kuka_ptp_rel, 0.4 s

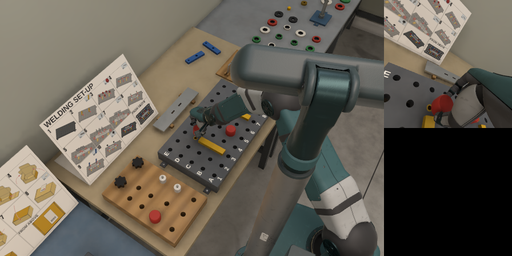R joints -57 51 97 -6 0, 383 533 936, 0 1 -100, 54 84 1, 20, tips 15 22 124, 14 71 125, 7 45 63. Torso joints 759. Base. Camera -366 183 2050, 53 27 -80, 45 -89 0

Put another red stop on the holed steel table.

PTP_REL {A1 2.80, A2 4.66, A3 -6.46, A4 1.63, A5 -0.07}
GRIP(5.0)
